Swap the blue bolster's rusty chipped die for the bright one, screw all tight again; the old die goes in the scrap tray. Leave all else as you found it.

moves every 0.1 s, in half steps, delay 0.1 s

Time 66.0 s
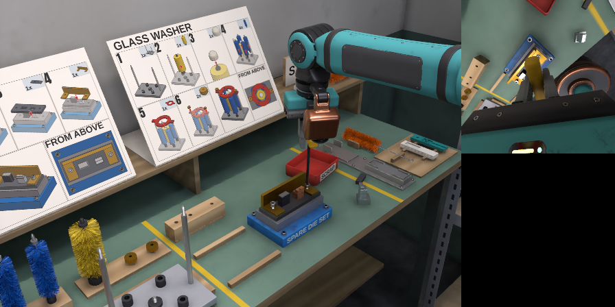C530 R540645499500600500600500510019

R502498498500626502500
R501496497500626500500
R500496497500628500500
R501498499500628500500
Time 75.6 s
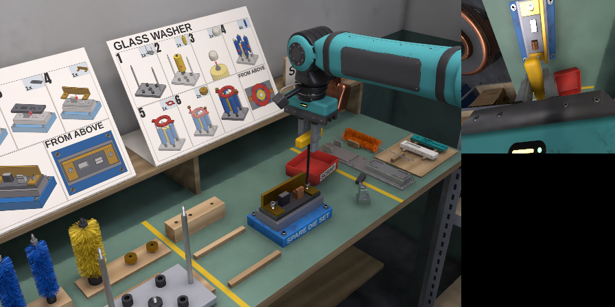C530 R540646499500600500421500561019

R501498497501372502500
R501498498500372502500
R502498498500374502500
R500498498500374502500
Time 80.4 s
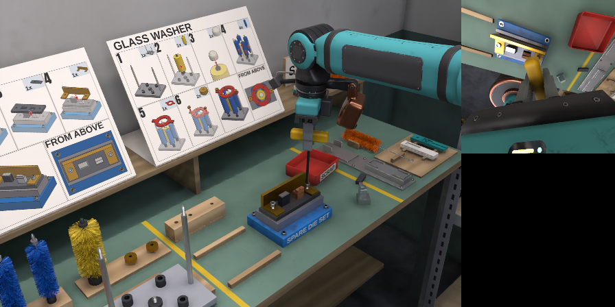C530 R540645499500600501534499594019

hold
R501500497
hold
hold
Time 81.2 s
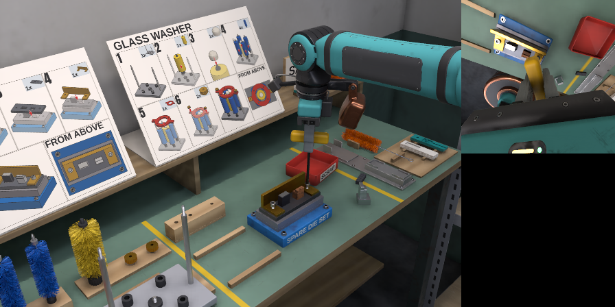C530 R540646499500600500513500599019

R500498498500382500500
R500498498500390502500
R501492498502426501500
R501484498502474501500
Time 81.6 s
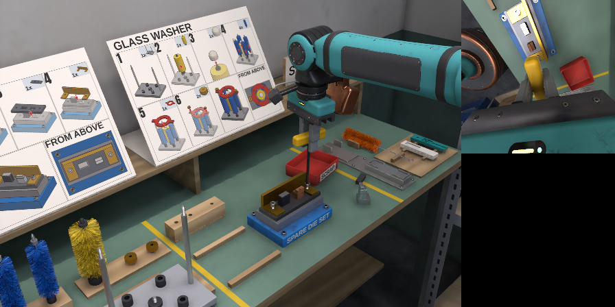C530 R540646499500600500442500581019

R500484497501538501500
R501490499501586501500
R501498498500614500500
R501498498500620500500
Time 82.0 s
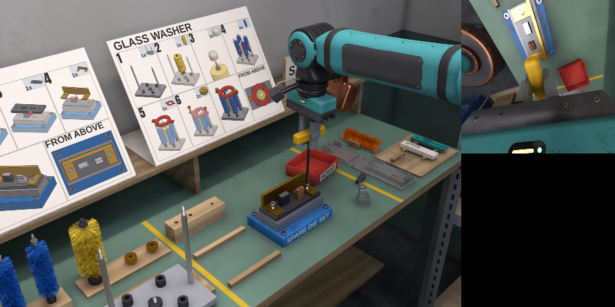C530 R540645499500600500451499587019

R501498498499620502500
R500500498500612502500
R502506500498574500500
R502510500498530499500
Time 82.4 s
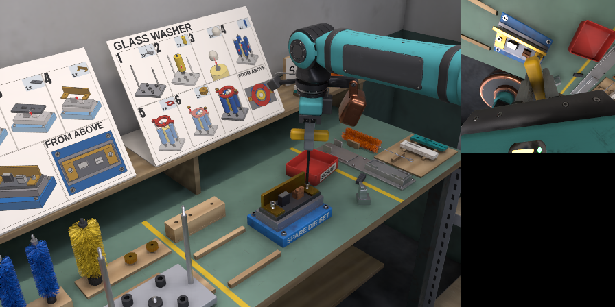C530 R540645499499600501525499597019

R502508499500502500500
hold
R501500497500498500500
hold
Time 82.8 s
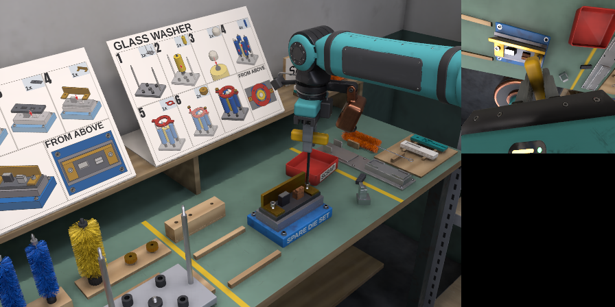C530 R540646499500600500537500593019

hold
R501500497500456500500
R501500497500414500500
R501500497500384500500
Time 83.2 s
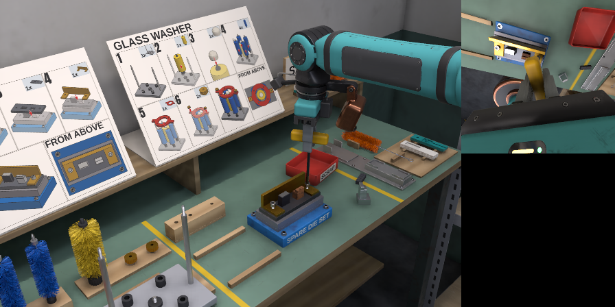C530 R540646499500600500536500593019

R500500498500380500500
R500500498500380500500
R500500498500380500500
R502500496502378501500
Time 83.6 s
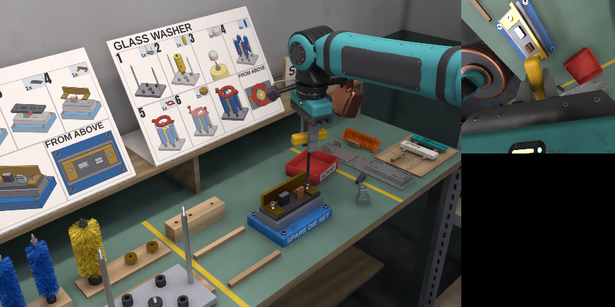C530 R540646499500600500458500591019

R502500497502378501500
R500500497501378501500
R502500499500380500500
R501498497500380500500
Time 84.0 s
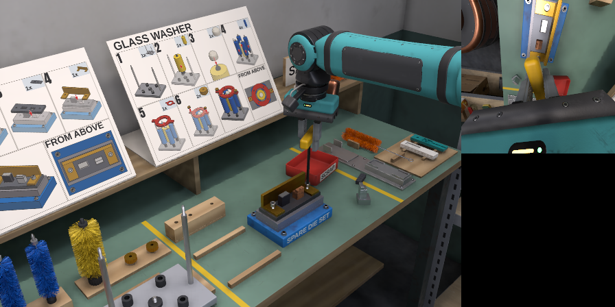C530 R540646499500600500406500535019

R502498498500380502500
R502498498500380502500
R500498498500380502500
R501498498500380500500
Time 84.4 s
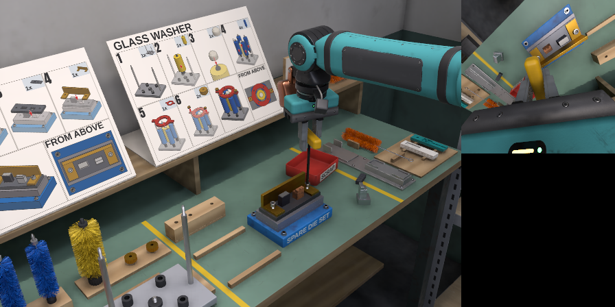C530 R540646499500600500409500459019

R501498498500380500500
R501498499499380501500
R502498499498380501500
R499498498500380500500
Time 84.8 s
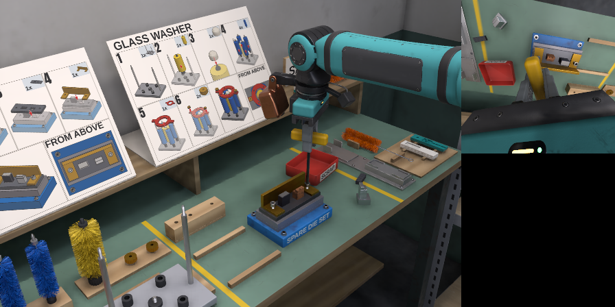C530 R540646499500600501464501407019

R500498498500382500500
R500498498500382500500
R500498498498380502500
R501498498498380499500
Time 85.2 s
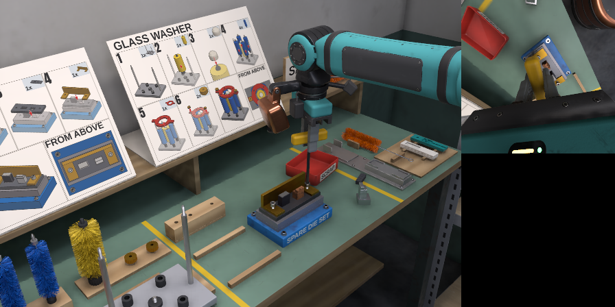C530 R540646499500600501530501405019

R501498498500380500500
R501498499500382500500
R502498499500388500500
R500498500500424500500
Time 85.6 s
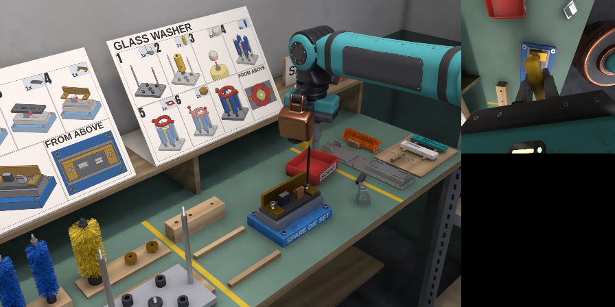C530 R540646499499600501592501462019

R500498498500464500500
hold
hold
R500498498500500500500
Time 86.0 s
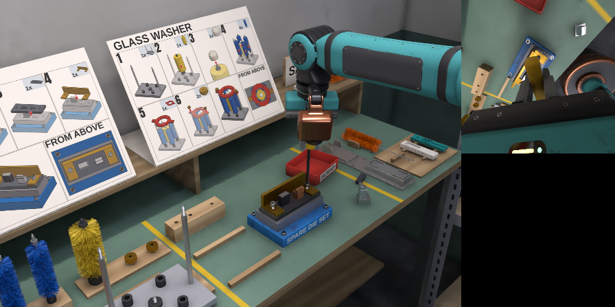C530 R540646499500600500600500495019

R500494498
R502474498
R498450498500502500500
R472438495500510500500
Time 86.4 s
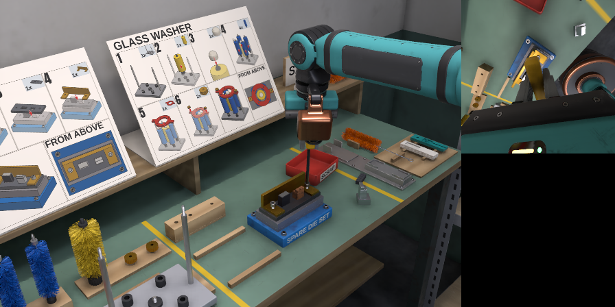C530 R540646499500600500600500495019

R442444495500518500500
R411468494500528500500
R394488491500534500500
R387500489500538500500
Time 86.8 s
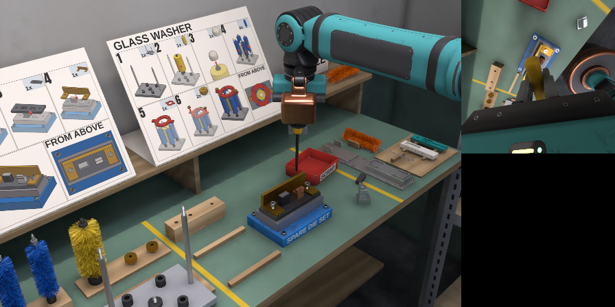C530 R531635499500600500599500485019

R385504490500538502500
R385504491501540502500
R385504492499540503500
R385506491499540503500
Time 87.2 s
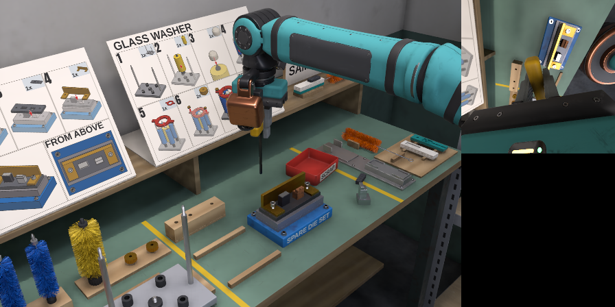C530 R510636498500600500592500461019

R390514491501538502500
R404536492501538502500
R423558494501538502500
R454568496500534503500
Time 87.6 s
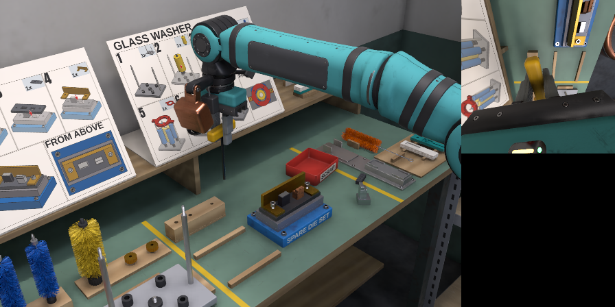C530 R491638496500600500581500441019

R479562497499528501500
R496546499
R503534500
R503528500
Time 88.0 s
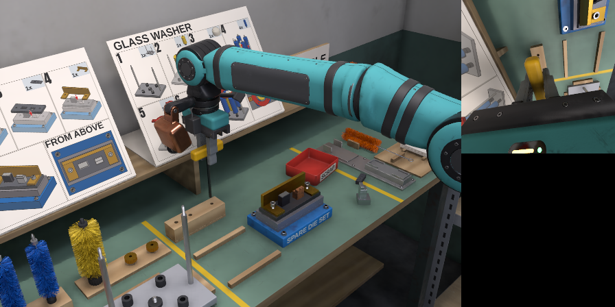C530 R482651496500600500566500425019

R503524500502500501500
R503516500
hold
hold
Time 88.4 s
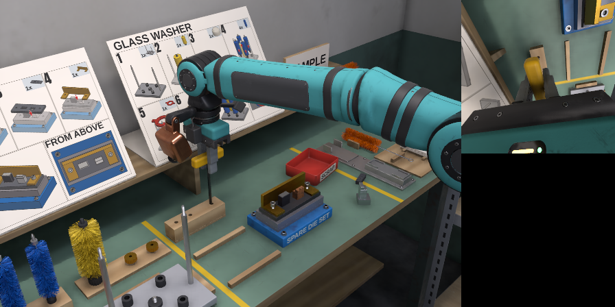C530 R482657496500600500566500425019

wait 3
R503496500
hold
hold
R503514500500502500500
R502530501
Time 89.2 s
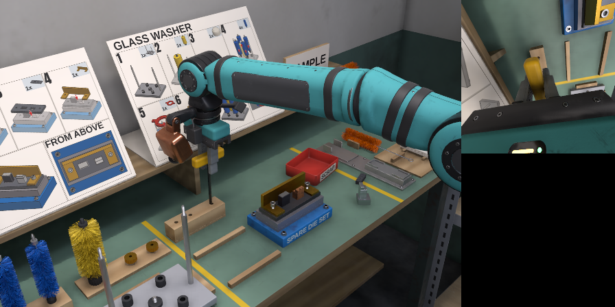C530 R482657496500600500566500425019

R502538501
R502544501
R500546500
hold
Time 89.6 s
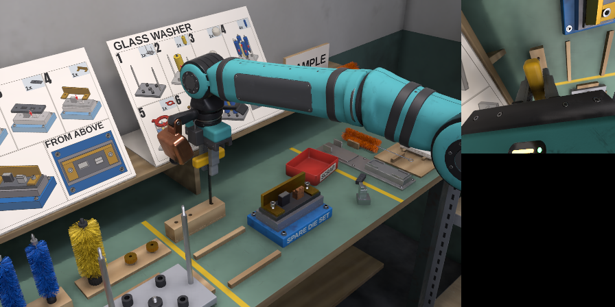C530 R483658496498600501565502424019

R499546502
hold
hold
R500546500500500497529
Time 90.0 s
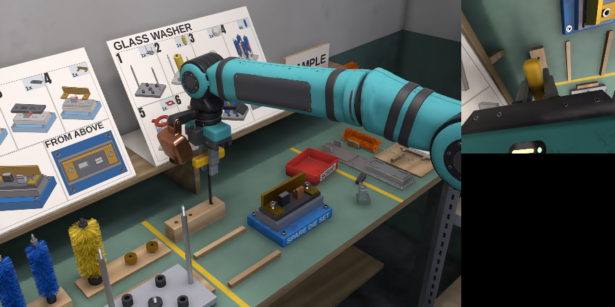C530 R483658496498600500565501424019

hold
hold
hold
hold
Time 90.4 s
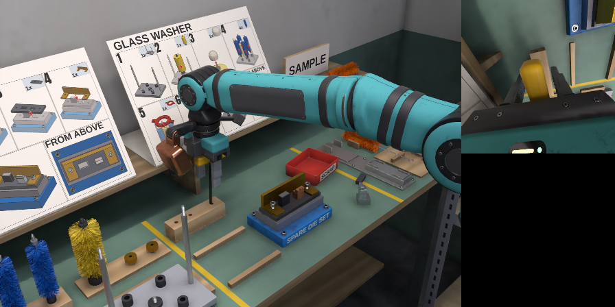C530 R482665496500600499565500424048

hold
hold
hold
hold
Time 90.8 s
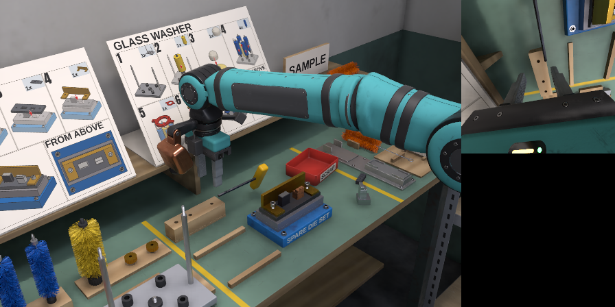C530 R482664496500600500565500424048

hold
R503470500
R506442500500498500503
R521418497
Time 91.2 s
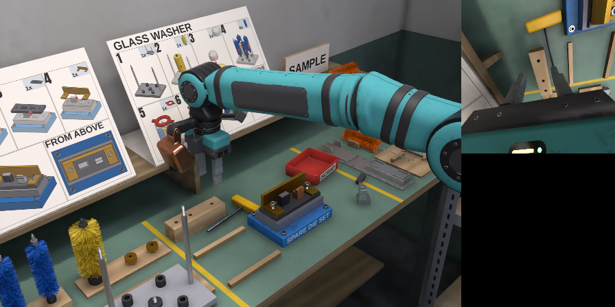C530 R483661496500600500566500424048

R545418494500500500507
R579444489
R605476486500500500506
R622498485
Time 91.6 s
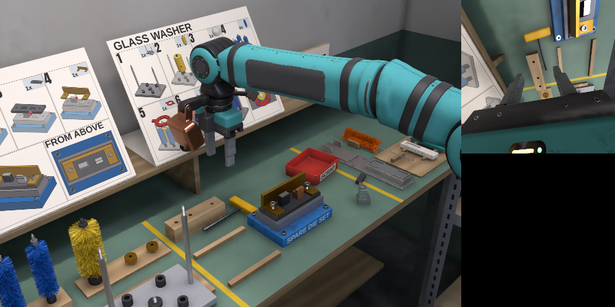C530 R492649495500600500566500425062

R626504483500500500506
R626508483
R621514484501500498504
R605538486
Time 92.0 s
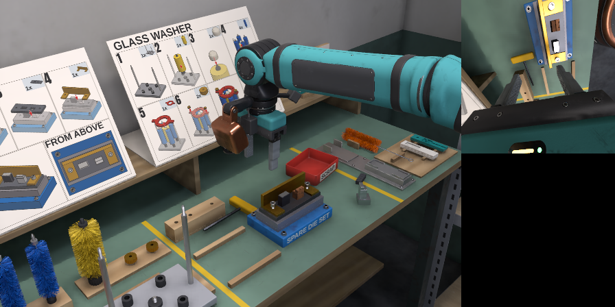C530 R512650492499600500566500425068

R583562487
R552572492
R525562496
R507536498
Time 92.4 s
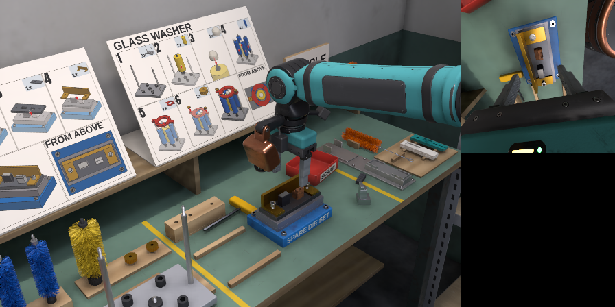C530 R529661490500600500566500425072

R501516498
hold
hold
hold
R501518498500502500497
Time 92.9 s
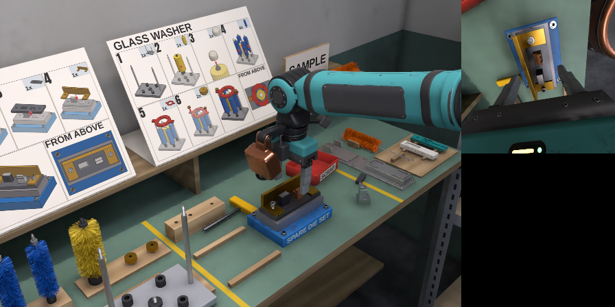C530 R529665490500600500566500425072

R501538498500502500496
R501550498
R501546498
R503536497
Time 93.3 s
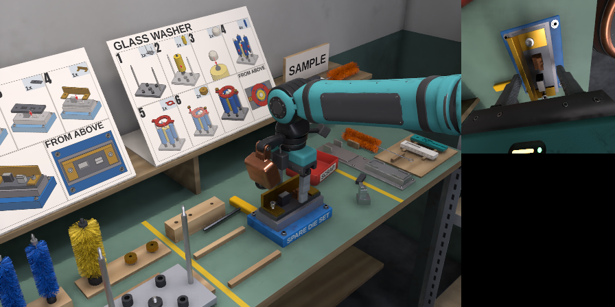C530 R529671490500600500565500424068

R501528498
R501514498
hold
hold
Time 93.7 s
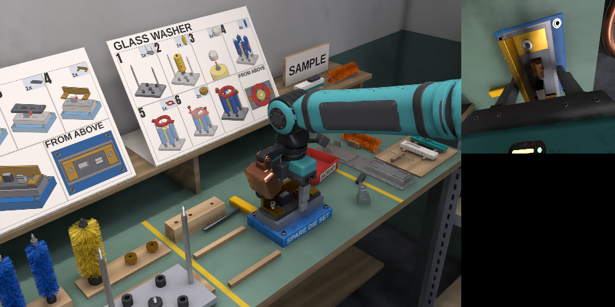C530 R529677490500600500565500424068

R501498498500500500460
R503498500500500500460
R503498500500500500460
R501498498500500500490
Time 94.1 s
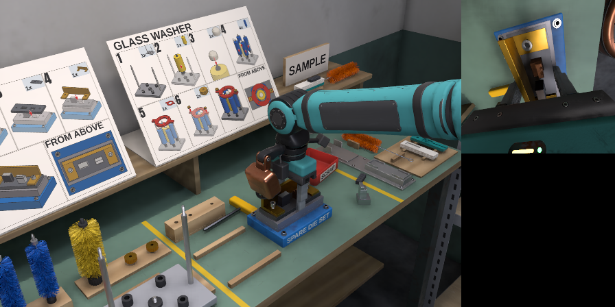C530 R529677490500600500565500424056

R501498498500500500490
R501498498500500500490
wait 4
R501484498
R501472498
R501470498
hold
R503482500
